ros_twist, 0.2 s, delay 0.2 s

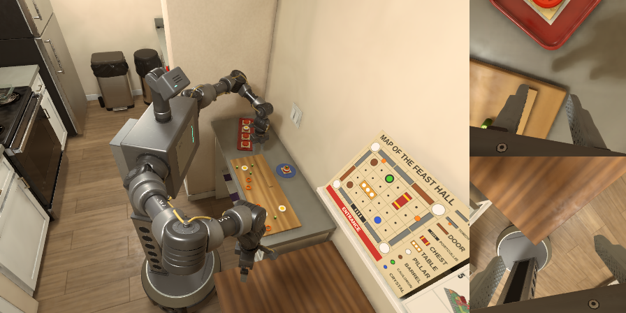R 458 -349 261, 0 0 -100, 0 -100 0, 110. L 409 503 64, 0 0 -100, 82 57 0, 47. Base. Camera 461 -805 1217, -11 72 -69, 98 19 4

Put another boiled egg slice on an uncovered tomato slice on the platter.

right_twist: {linear: {x: 0.000, y: 0.000, z: 0.000}, angular: {x: 0.00, y: 0.00, z: 0.00}}
right_gripper: {position: 0.110}
left_twist: {linear: {x: 0.102, y: -0.217, z: -0.001}, angular: {x: 0.00, y: 0.00, z: 0.00}}
left_gripper: {position: 0.047}
cmd_vel: {linear: {x: 0.000, y: 0.000}, angular: {z: 0.00}}
